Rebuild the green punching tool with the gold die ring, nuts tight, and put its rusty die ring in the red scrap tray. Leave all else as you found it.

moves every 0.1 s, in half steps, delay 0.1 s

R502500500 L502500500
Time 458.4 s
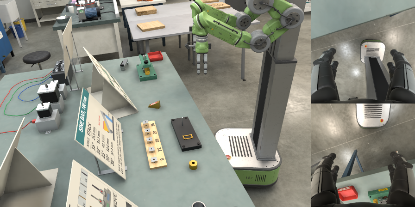C532 R558649663500600500488500401126t518426647i518574647m482574647r482426647e630614668 L553649581500600500512500599126t518574647i518426647m482426647r482574647e624614569

R494500503500504500500t500504501i500494502m500494502r500506502 L500500498500494500500
R484500505500512500500t500516505i500475506m500475506r500525506 L493498493498484502500
R467498513500526500500t500504500i500496500m500496500r500504500 L484498483494466505500
R448498523500542500500t500504501i500495501m500495501r500505501 L476498474493446507500
R433496532500556500500t500513501i500480501m500480501r500520501 L465496465493426511500
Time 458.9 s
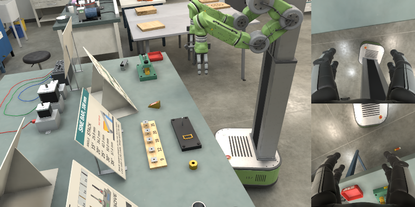C532 R553649665500600500473500404110t518435649i518561650m482561650r482439650e626614668 L551649579498600497493502600126t518574647i518426647m482426647r482574647e623615569

R427496539500564502500t500499498i500503497m500503497r500497497 L458492456491408515500
R430494546500566502500t500498497i500506496m500506496r500494496 L456490452491400517500
R436492550500568502500t500498498i500507498m500507498r500493498 L454486452494398521500
R442490553502568502500t500518501i500478501m500478501r500522501 L454482452496398524500
R449490557502568502500t500503499i500500499m500500499r500500499 L458478452496400528500e468506501
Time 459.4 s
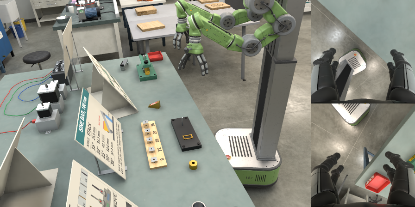C532 R534648677501600500423500436106t518439648i518560648m482560648r482440648e607613670 L538646566490599486417500556126t518574647i518426647m482426647r482574647e614619570

R457488558500568502500t500500499i500502498m500502498r500498498e454488522 L458474452499400530500e470500499
R463488559500568504500t500501499i500502499m500502499r500498499e462482523 L456472454501400534500e466498499
R471486561502568504500t500519499i500477499m500477499r500523499e468480523 L456470454503400536500e464500497
R477486562502568502500t500502499i500498499m500498499r500502499e472480525 L456468454503402538500e462502497
R484484564502568502500t500501499i500500499m500500499r500500499e476478526 L456464452506404542500e459502496
